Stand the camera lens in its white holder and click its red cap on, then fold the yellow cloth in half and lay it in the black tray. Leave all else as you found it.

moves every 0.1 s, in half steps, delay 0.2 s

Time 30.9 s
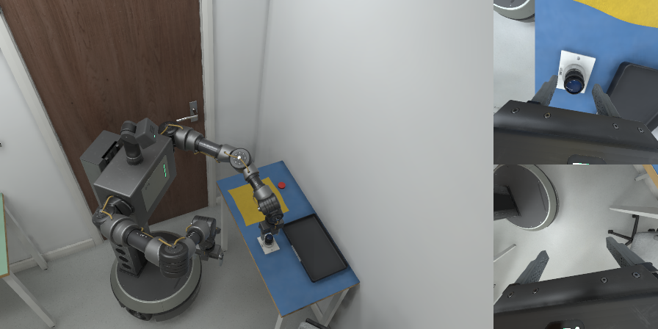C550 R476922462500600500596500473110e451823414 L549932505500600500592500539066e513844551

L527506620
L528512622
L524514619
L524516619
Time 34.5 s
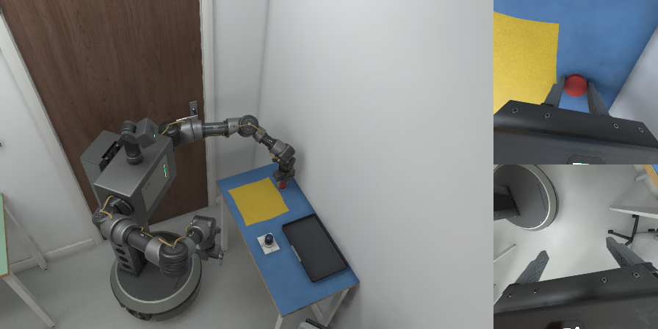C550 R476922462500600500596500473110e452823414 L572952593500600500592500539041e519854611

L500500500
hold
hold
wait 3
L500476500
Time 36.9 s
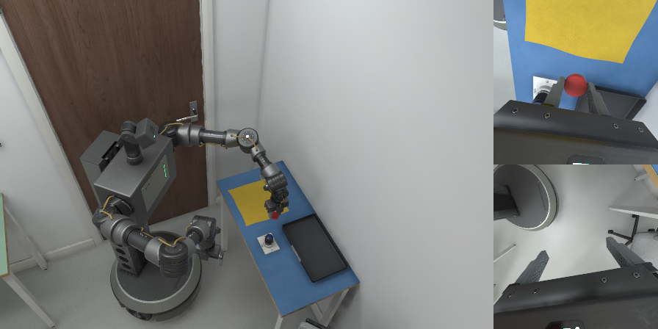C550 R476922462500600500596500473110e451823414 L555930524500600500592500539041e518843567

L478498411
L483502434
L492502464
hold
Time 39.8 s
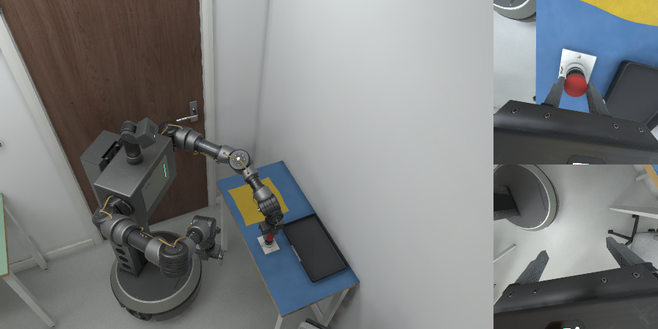C550 R476922462500600500596500473110e452823414 L548935502500600500592500539041e511848547

hold
L500502500
L500506500500500500525
L500506500
hold
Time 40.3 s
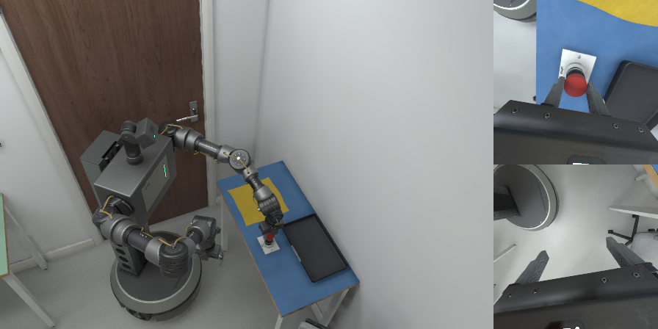C550 R476922462500600500596500473110e452823414 L548936502500600500592500539041e511848547

hold
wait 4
L500502500
hold
hold
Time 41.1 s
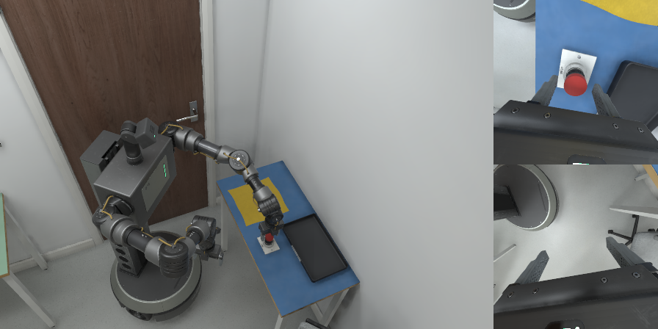C550 R476922462500600500596500473110e452823414 L548936502500600500592500539066e511849547

hold
R502500506500500500495 L498476501
R502502513500498500485 L491452504500502500496
R500504522 L463442521500510500500
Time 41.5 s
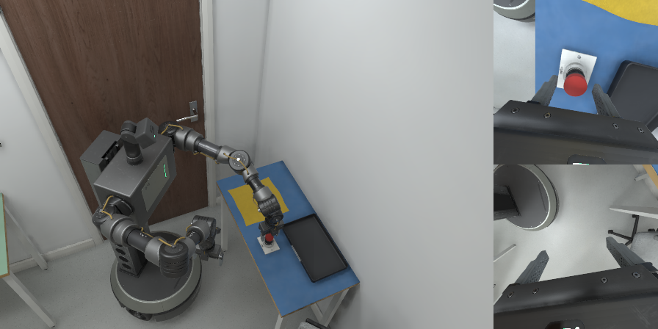C550 R476922462500600500596500473110e452823414 L548935502500600501592500539066e511848547

R500506529500496500484 L429454542500520500491e534446595
R502506535 L402472558498528501500e532442607
R504506541500496500484 L388488567498532501495e523450601
R503508544500496500500 L379498571501534502500e517468588
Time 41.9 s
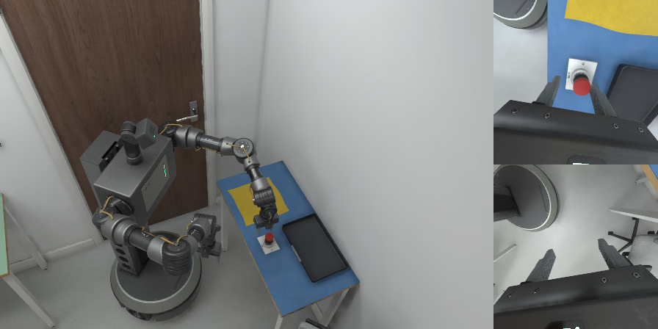C550 R476923467500600500597500475082e455824418 L537926508501600500596499528057e516838562

R505510545500494500485 L375500569501534502495e512484574
R503510544 L378502567499532503500e507492556
R504508541500496500491 L380500568499532503495
R502506535500496500500 L381500567501532502500
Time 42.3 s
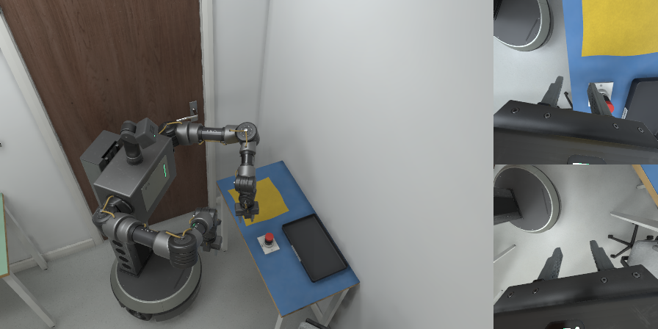C550 R477925476499600500598500479053e460826426 L514926521501600500600499506047e519833577

R503506529500496500496 L386502564501532502500
R500506522 L407502552502526503500
R501504516502498499500 L432502539502520503500
L463502521e498494494
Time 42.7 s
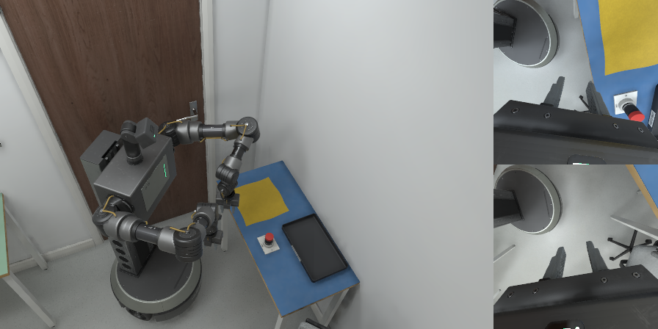C550 R477926482499600499598500481040e463827431 L492926534501600499599499486042e519833582

L484502509501504502497
hold
hold
hold
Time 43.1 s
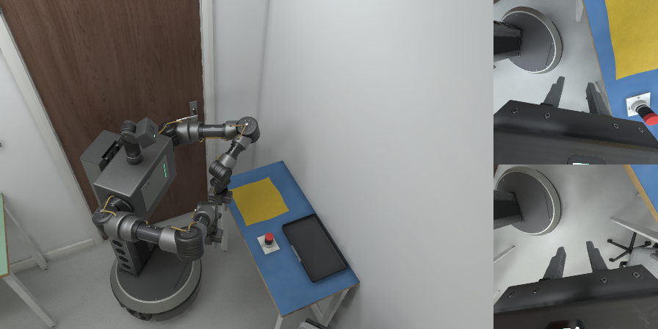C550 R478926483500600500598500481040e463827432 L488926536500600500598500481039e519832582

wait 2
B504500500
B516500500
B532500500
B545500500
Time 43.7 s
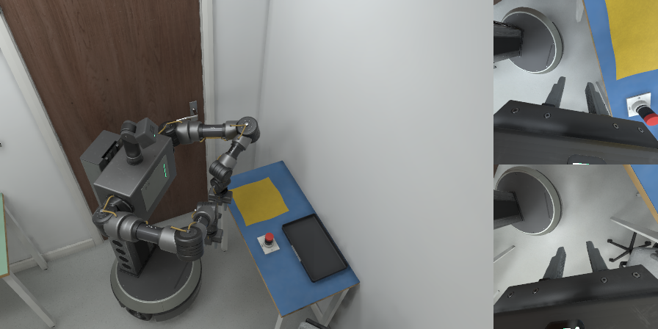C550 R479925483500600500598500481040e465827431 L489926536500600500598500481039e521832581

B554500500
B556500501
B550500501
B538500501
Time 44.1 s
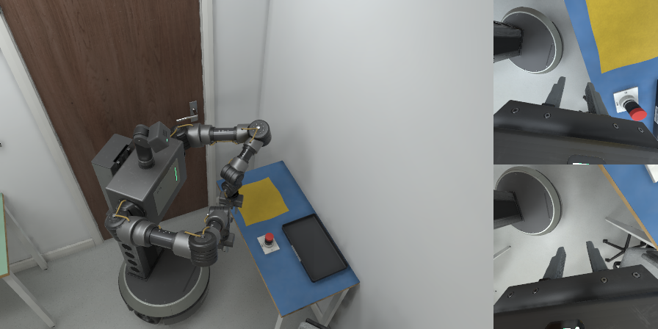C550 R497926476500600500598500481040e485827423 L507926529500600500598500481039e541832573

L494496502 B523500500
B509500502
B501500511
B499500524
